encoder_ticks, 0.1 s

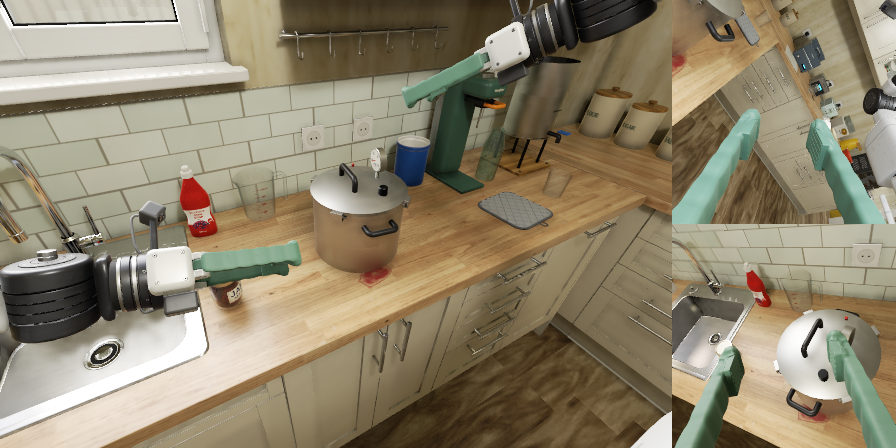R joints 115 75 -47 103 -74 11 -78, 620 -438 458, 72 44 -54, 47 -88 -11, 82. L joints 83 24 -54 107 -44 6 -61, 506 -123 291, -2 -98 -19, -61 -14 78, 47. Torso joints 489. Camera 182 -40 590, 72 -37 -59, -46 -89 0
3359,2898,1510,3223,1206,2168,1156,82,2989,2317,1431,3268,1548,2120,1358,47,489

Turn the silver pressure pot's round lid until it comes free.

3399,2840,1426,3172,1211,2120,1137,74,2946,2257,1419,3210,1597,2071,1373,47,489
